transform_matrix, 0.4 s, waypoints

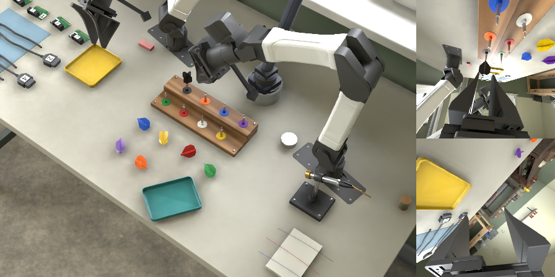R 295 -340 128, 75 27 -60, 13 83 54, 75. L 165 -69 124, 14 -68 -72, 99 16 4, 26. Camera 941 739 1371, -42 -42 -80, -74 67 4
right matrix: -0.644 0.128 0.754 0.295 0.482 0.834 0.270 -0.340 -0.594 0.537 -0.599 0.128; gripper: 0.075
left matrix: -0.089 0.986 0.138 0.165 0.713 0.160 -0.683 -0.069 -0.696 0.038 -0.717 0.124; gripper: 0.026

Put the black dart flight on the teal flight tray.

left matrix: -0.138 0.979 0.149 0.173 0.708 0.203 -0.676 -0.103 -0.692 0.012 -0.721 0.091
